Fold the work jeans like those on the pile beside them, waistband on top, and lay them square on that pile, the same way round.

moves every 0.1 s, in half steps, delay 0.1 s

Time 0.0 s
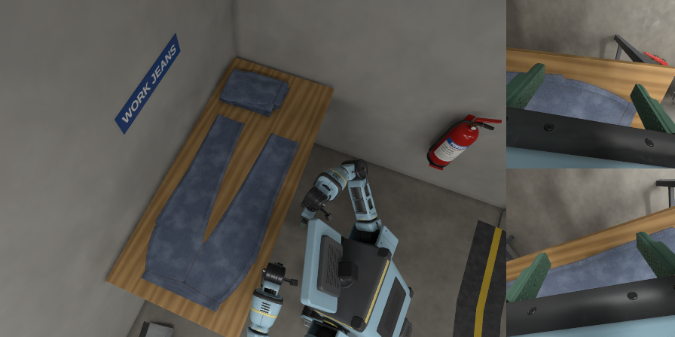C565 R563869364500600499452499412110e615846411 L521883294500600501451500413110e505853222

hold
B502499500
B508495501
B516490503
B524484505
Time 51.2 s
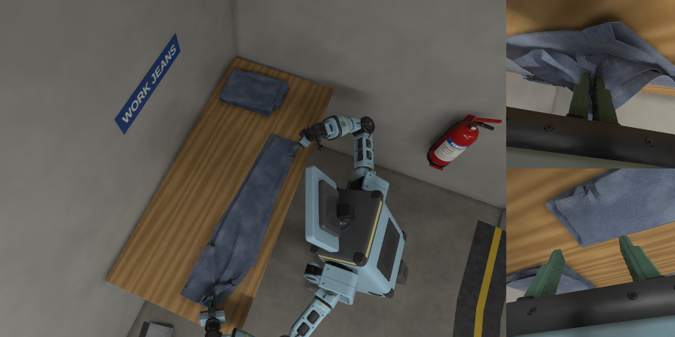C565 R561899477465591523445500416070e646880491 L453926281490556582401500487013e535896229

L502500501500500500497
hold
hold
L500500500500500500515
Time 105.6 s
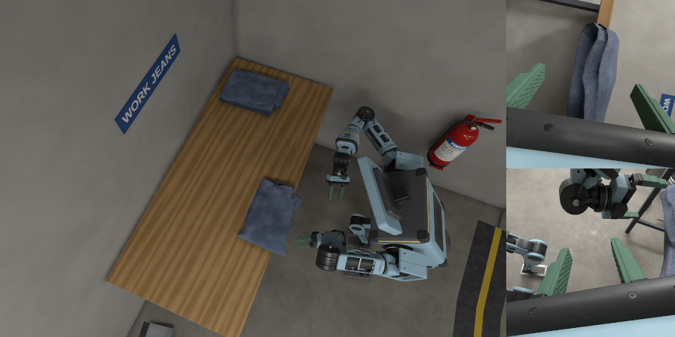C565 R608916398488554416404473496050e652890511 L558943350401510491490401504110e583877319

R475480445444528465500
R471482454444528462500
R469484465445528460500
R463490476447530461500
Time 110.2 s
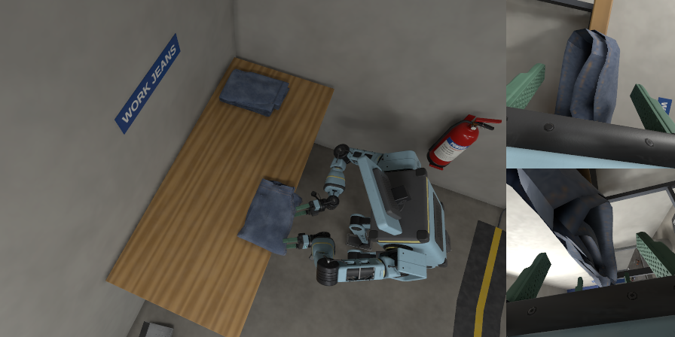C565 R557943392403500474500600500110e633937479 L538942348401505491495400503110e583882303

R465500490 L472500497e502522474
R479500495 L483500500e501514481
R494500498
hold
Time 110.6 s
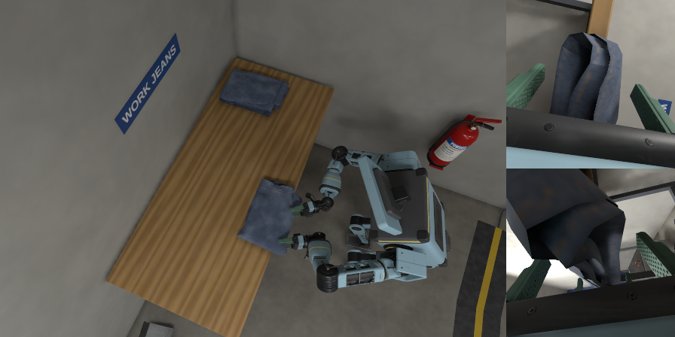C565 R550943390403500474500600500110e630936476 L533942348401504490496400503110e583887298

hold
R500500500500500500492 L500500500500502500492
R503496500 L501496498
R504492498500500500486 L504494498502500501491e502504484
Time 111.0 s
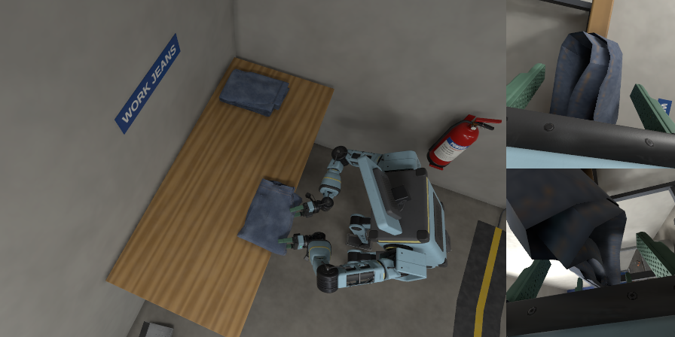C565 R550943390403500474500600500108e630936476 L533942348400504491496400503103e583887298

R504490498 L503492500e502510480
R504490498500500500493 L503492500500500500492e502506487
R506490499 L503490500e502502487
R504490498 L503490500502500501500e502504487
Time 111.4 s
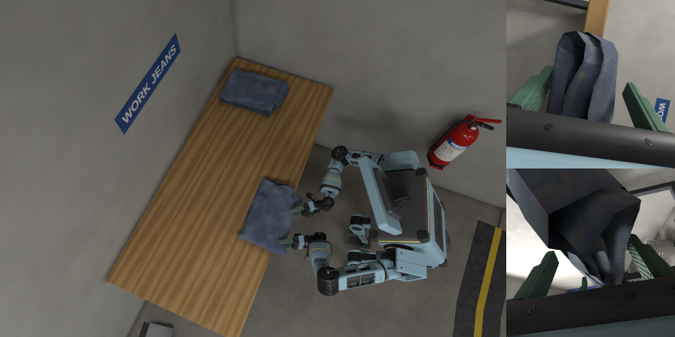C565 R551941389403500474500600500087e630935476 L533940347400504491496400502086e584888295

R502490497500500500492 L501490498502500501492e503506482
R501488498 L501490498e503504482
R503488500500500500490 L501490498500500500491e503506485
R503486500 L502490501
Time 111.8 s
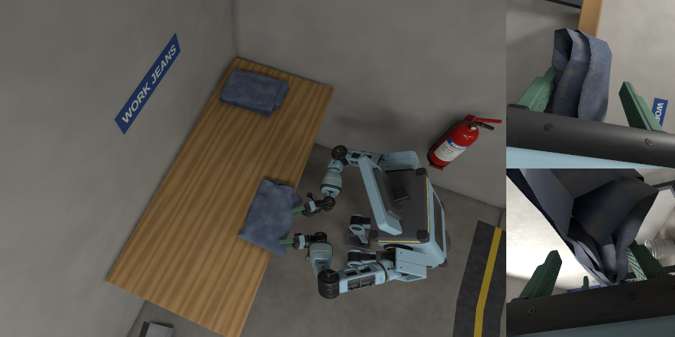C565 R552939389403500474500600500079e629934476 L534938347400503491496400501078e584889292

R500488500 L502490501
R500488500 L501490498e503502490
R500488500500500500491 L501490498502500501490e503506485
R500488500 L501490498e503504490
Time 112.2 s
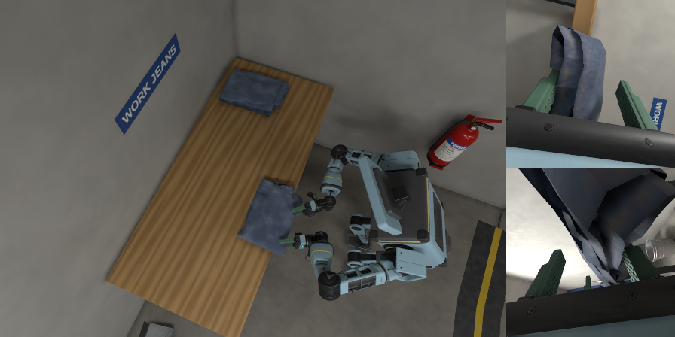C565 R552936389403500474500600500069e629933477 L534936347400503491496400501069e585889290

R500488500 L500488500e502500494
R502488501 L500488500e502500494
R502488501502500501490 L500488500500500503490e502502494
R500488500 L500490500e503506490
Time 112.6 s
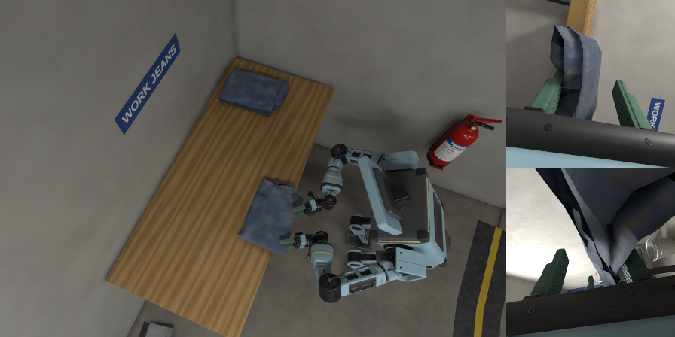C565 R552934389403500474500600500060e628932477 L534934347400503491497400501060e585890288

R500488500 L500490500e503504490
R500490500500500500494 L500492500500500500492e503504490
R500492500 L500492500e503506490
R497492500 L500494500e503508490
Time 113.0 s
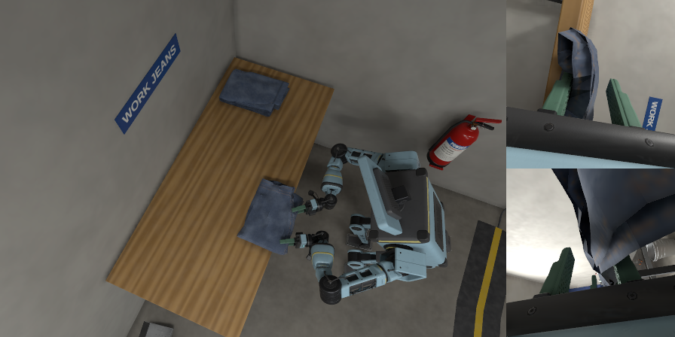C565 R552931389403500474500600501044e628931477 L535931347400502492498400501042e586891286

R493494503 L498496499e502504494
R490496503 L497498500500500503496
R488500503
R488500503 L497500500500500500500
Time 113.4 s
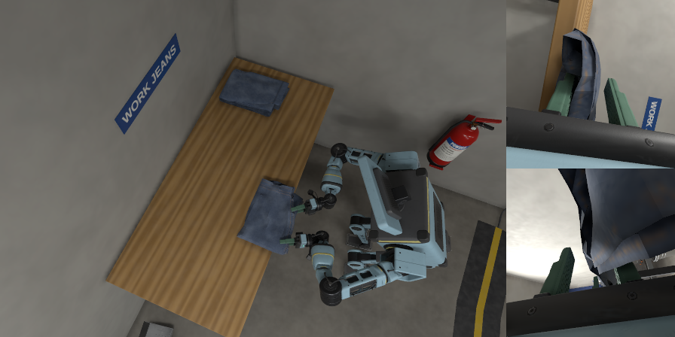C565 R551930389403500474500600501044e627930477 L534930347400502491498400500038e586892285

R488498503 L497498500
R488498503 L496498502
R488498503 L496500502
R489500505 L497500500500500500497
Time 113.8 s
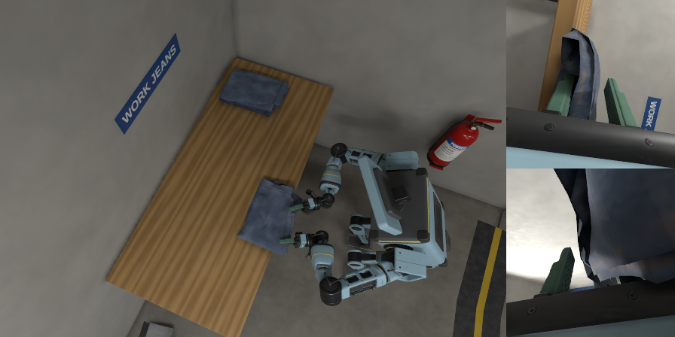C565 R548930390403500474500600501044e627929477 L534930347400502491498400500038e586892285

R489500505 L496500499
R490500503
R493500503
hold
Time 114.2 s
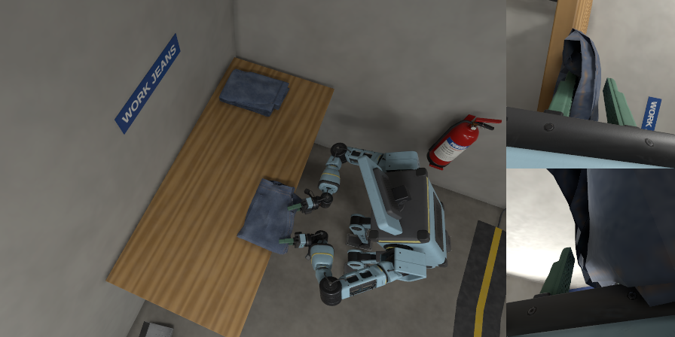C565 R546930390403500474500600501044e626929477 L533930347400502492498400500035e586892285

hold
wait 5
L497500500
hold
hold
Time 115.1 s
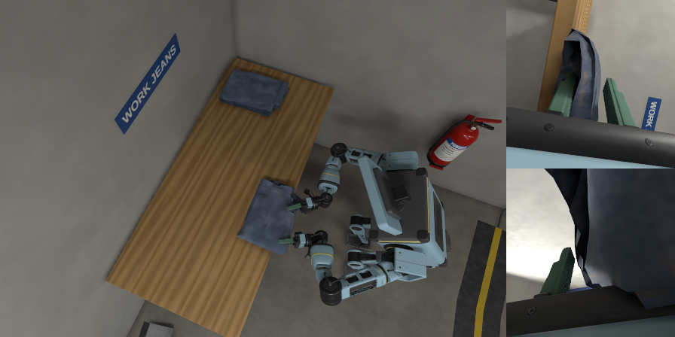C565 R546930390403500474500600501044e626929477 L533930347400502492498400500035e586892285

hold
R500500500500502500485 L500500500500500500489
hold
R498500499500500500500
hold
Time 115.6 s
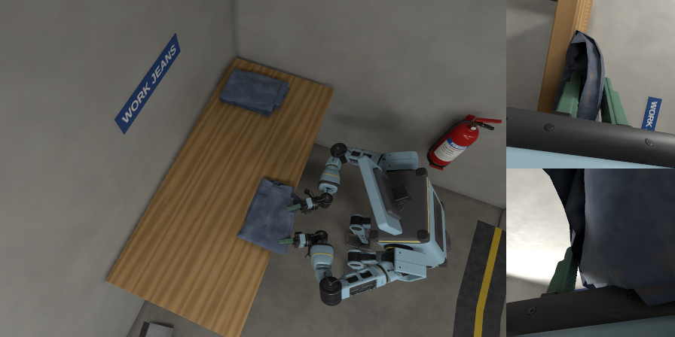C565 R546930391403500475500600501029e626929477 L533930347400502492498400500024e586892285

R500498500500500500490 L498498499500500500490
R500498500500500500490 L498500499500500500490
R500500500500500500493 L500500500500500500497
R499500502
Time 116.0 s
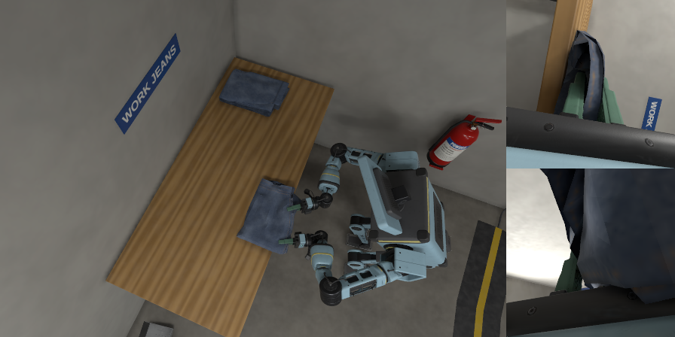C565 R546930390403500474500600501020e626929477 L533930347400502492498400500015e586892285

hold
hold
R500500500500500500492 L500500500500500500493
R500500500500500500492 L500500500500500500493
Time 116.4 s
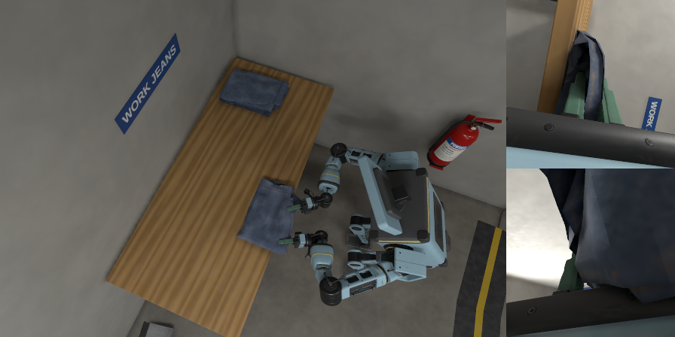C565 R546930390403501474500600500013e626929477 L533930347400502492498400500012e586892285

R500500500500500500494 L500500500500500500494
R500500500500500500494 L498500499500500500494
R500500500500500500494 L498500499500500500495
hold
L500498500
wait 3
R499490502498500496500 L500490500498500496500
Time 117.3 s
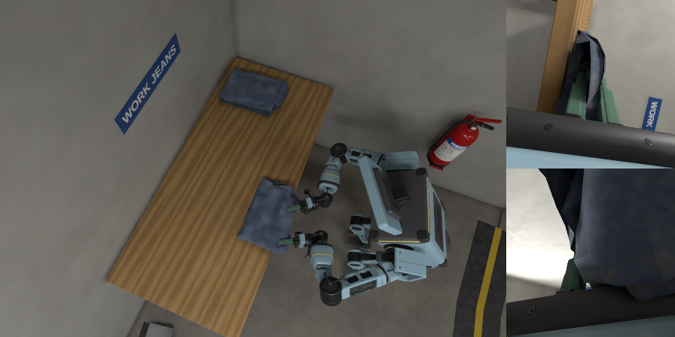C565 R546930390403501474501600500012e626929477 L533930347400502492498400500011e586892285

R497478500496500492500 L497478500496500492500
R497470500494500488500 L496468502494500488500
R497468500493500485500 L497466500493500485500e505460489
R496464502493500485500 L494460501493500485500
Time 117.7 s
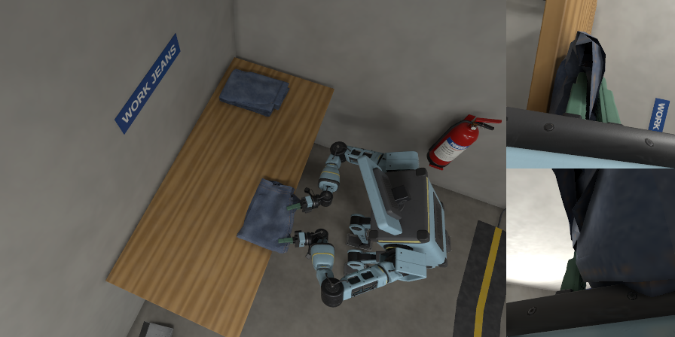C565 R546925391404507474508600497012e625926477 L532925348401509492491401504011e587888283

R495460504493500485500e485460507 L493456503492500484500
R492456504493500483500e483454503 L493454503491500481500
R492454504491500481500e483454503 L490452503491498481500
R492454504491500481500 L489450502493498483500
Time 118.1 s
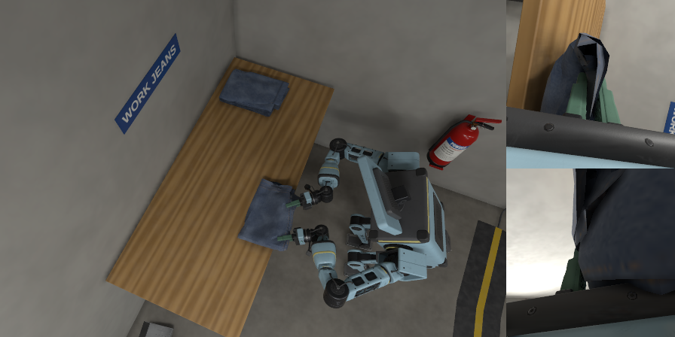C565 R544917391405517473520598492012e622918478 L531916348403521491478403509011e589879281

R492452504493500483500 L489448505493500483500
R491448506493500483500 L489446505492500484500
R488448506493502485500 L486446505493500485500
R487448508495500486500 L485448507495500486500e509462509
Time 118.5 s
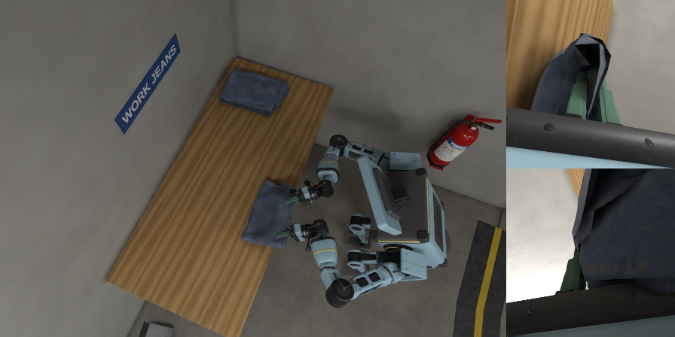C565 R542907392408528472533593487012e619909478 L529905349406533489466407514010e591871281

R484450508494500488500 L483452507495500486500e509462509
R486450509494500488500 L483454507494500488500
R487454508494500488500 L484456508495500489500
R487458508494500491500 L485460507494500491500
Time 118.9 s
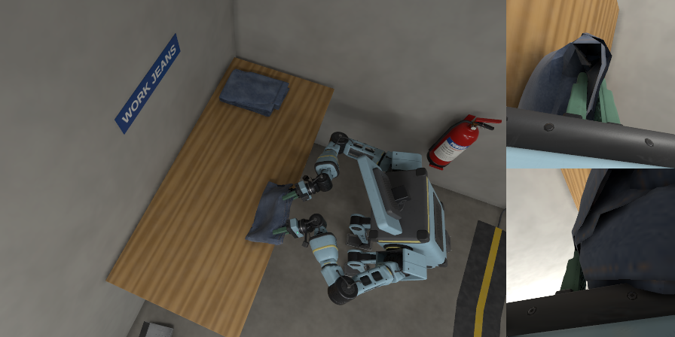C565 R538897394411536471542589483012e617900478 L525895351410542488456412518010e592864283

R488464506496500492500 L486466505496500492500
R493478503 L493480503
hold
hold
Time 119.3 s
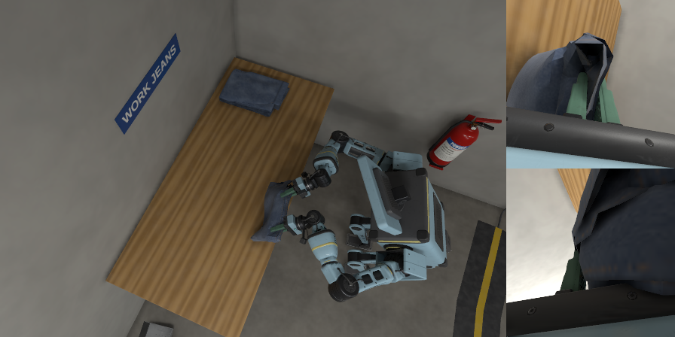C565 R536891394413540470547586481012e616895476 L523889352412546487452414520010e593860285

hold
hold
hold
hold
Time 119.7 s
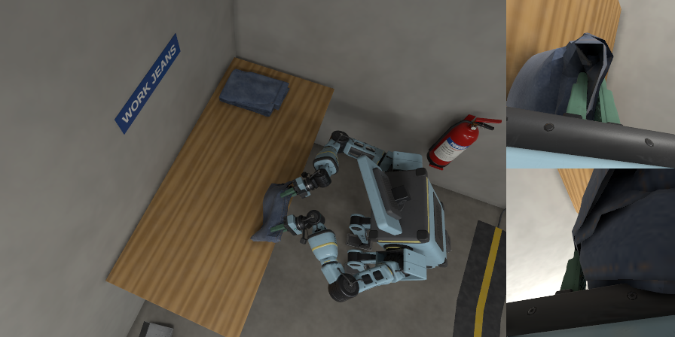C565 R536891394413540470546586481012e616895476 L523889352412546487452414520010e593860285

hold
hold
hold
hold
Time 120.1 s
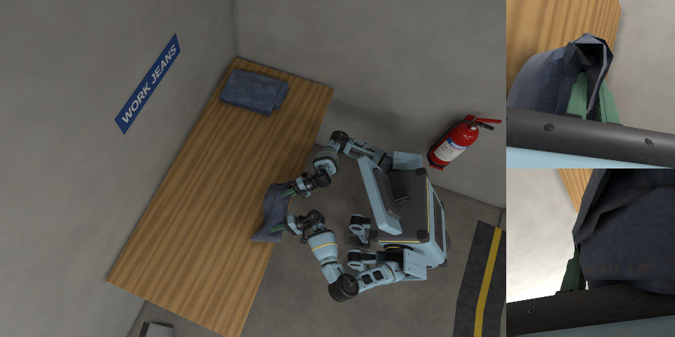C565 R536891394413540470546587481012e616895476 L523889352412546487453414520010e593860285

hold
hold
hold
hold
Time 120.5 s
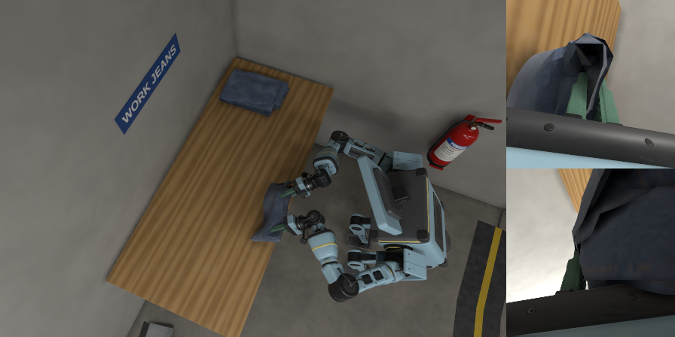C565 R536892394413540470546587481012e616895476 L523889352412546487453414520010e593860285

hold
hold
R496480505500502500500 L495484504498500499500e498502503
R491464509498504499500 L488468506498502499500e495506506
R490456510 L487460508498504499500e498500506
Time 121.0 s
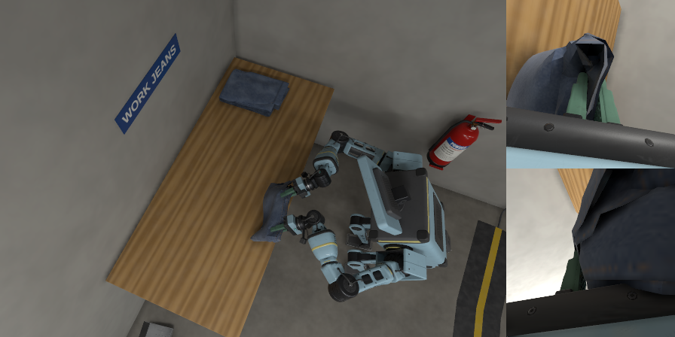C565 R536890395413540470546586481012e615894476 L522888352412546487452414520010e592861285

R490458510500504497500 L488460506497504498500
R490452510500504497500 L487456508
R492454511500504497500 L486458509500502497500
R493458513498506499500 L483458513500504497500
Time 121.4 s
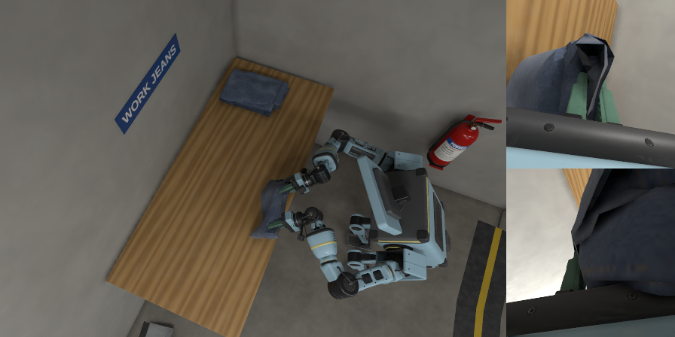C565 R533881397413542472548585479012e614888474 L519880354413547489451416522010e592859287

R496460512498506499500e501468496 L483460513498506496500
R499464512498508499500 L483466513497506498500e494504515
R505468514498512499500 L481470516498508499500e492510514
R508474516498516499500 L479476522498514499500
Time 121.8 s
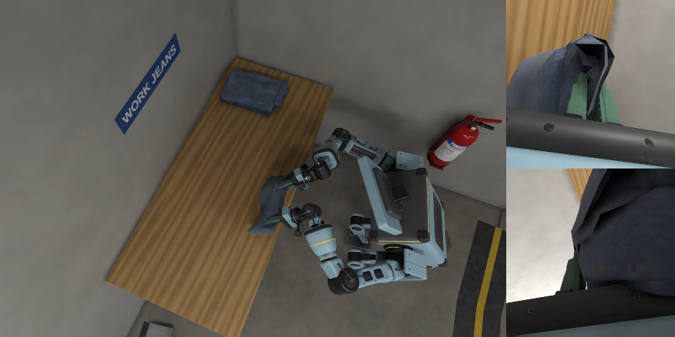C565 R532873399413543476548584476012e614882473 L516871357414550492450417525010e592857291

R512472521500518500500 L482472529499518502500
R518474526500520500500 L487474535499518502500
R521474530500520500500 L488478541500518500500
R523478534500522500500 L489480546500520500500
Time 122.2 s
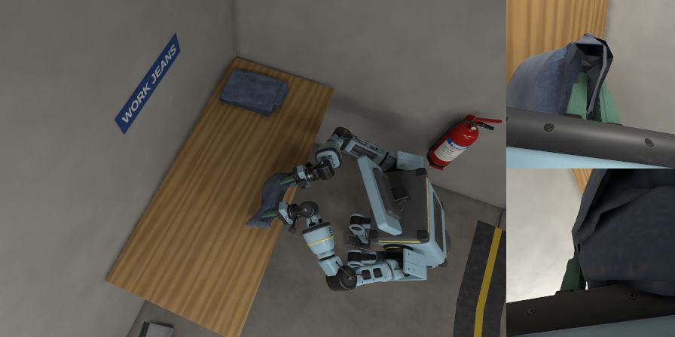C565 R534868403411543486546584470012e614878472 L512866363414550502453418532010e591858294

R524482535502522501500 L492484549502520501500
R525484530502522501500 L495486548500520503500
R524488528500522500500 L497490545499520502500
R524494525500522500500 L499494539500520500500
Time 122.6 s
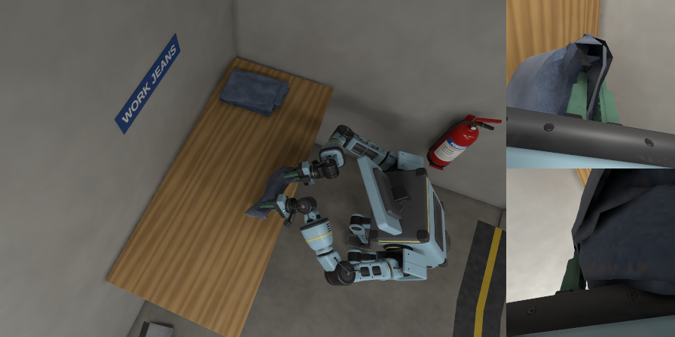C565 R538864409410543500540584463012e615875473 L511862374415550515458417538010e590858299

R522496521500520500500 L500498537500520500500
R523498516500520500500 L503500537499520502500
R527498514502520501500 L504500535500520503500e498502506
R526498512502520501500 L505500534502520501500
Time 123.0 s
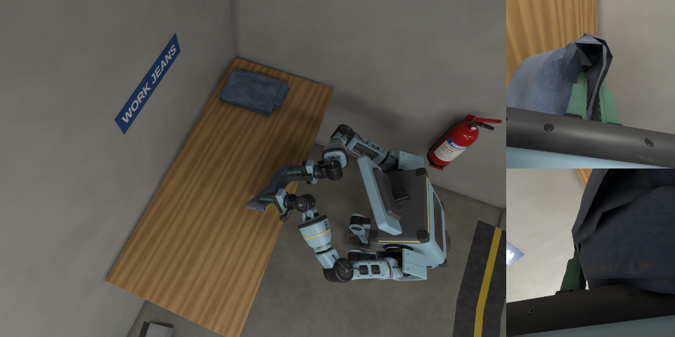C565 R543864414411544513535584457012e616873472 L511861382418550528464418544010e589859302

R526498512500518500500 L507498532500518500500
R527498510500518500500 L507500532500518500500
R526498509500518500500e500484490 L509500531500518500500
R525498506500516500500e503478492 L510500527500516500500
